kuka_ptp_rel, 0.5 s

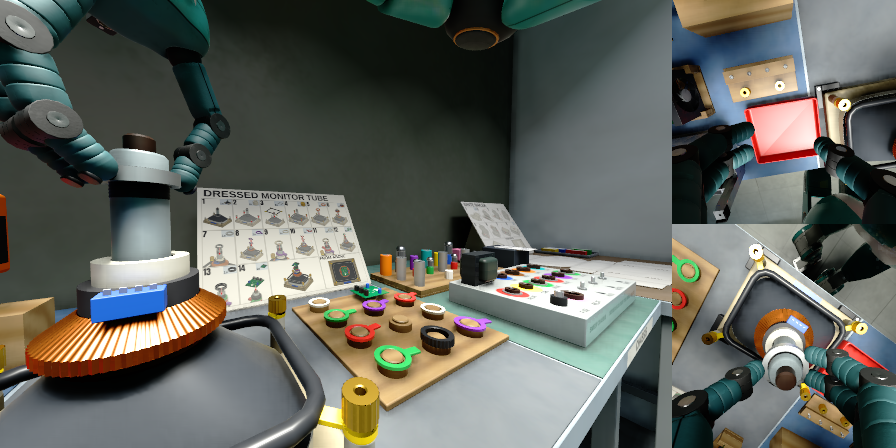R joints 136 28 -68 99 112 -97 -46, 342 95 229, -2 -2 -100, -87 50 1, 34, tips 0 -26 145, 12 26 147, -12 25 146. L joints 133 112 -79 131 -62 99 -30, 345 333 228, 0 0 -100, 17 -99 0, 53, tips 0 36 145, 12 -34 146, -12 -35 147. Torso joints 365. Base. Head -7 2. Camera 183 -11 196, 99 -12 -4, -12 -99 0

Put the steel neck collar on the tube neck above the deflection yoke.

R: PTP_REL {A1 -3.16, A2 -0.45, A3 -3.31, A4 3.03, A5 -3.64, A6 3.82, A7 1.15}
R: GRIP(18.8)
R: SET_thumb({thumb_x 0.0, thumb_y -5.4, thumb_z 2.2})
R: SET_index({index_x 0.0, index_y 5.0, index_z 0.9})
R: SET_middle({middle_x 0.0, middle_y 4.6, middle_z 1.0})
L: PTP_REL {A1 -0.08, A2 0.05, A3 -0.08, A4 0.11, A5 -0.06, A6 -0.11, A7 0.00}
L: GRIP(53.7)
